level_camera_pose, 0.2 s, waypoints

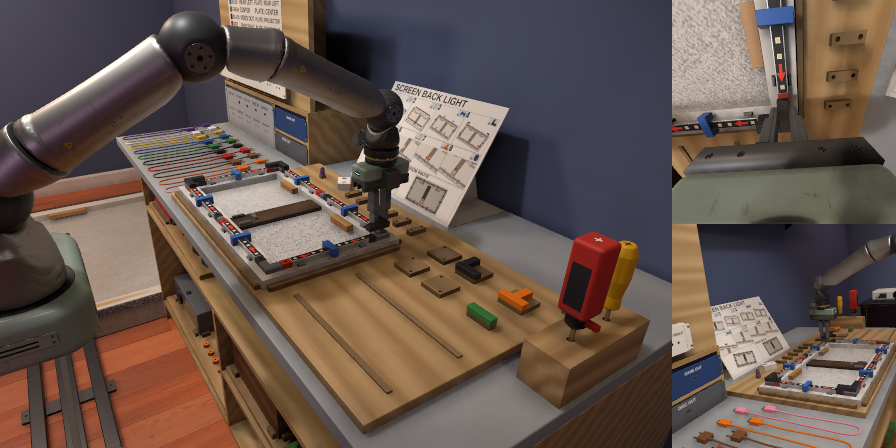R 90 426 911, 0 100 0, 85 0 53, 15. Camera 502, 0 44 90, 100 0 0
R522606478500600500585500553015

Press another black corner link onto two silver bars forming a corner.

R523607478500600500585500553000
